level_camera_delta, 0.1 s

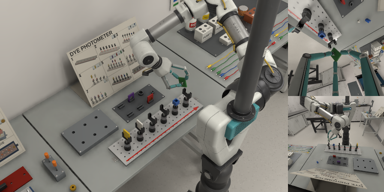R 162 1204 1172, 56 78 28, 28 -49 82, 35, tips 0 -22 199, 22 11 200, -22 10 200. Base. Camera 1406, 0 75 67, 100 0 0

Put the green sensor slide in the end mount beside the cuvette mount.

R523485502545519509485t500500500i489498498m510499498 B500500500
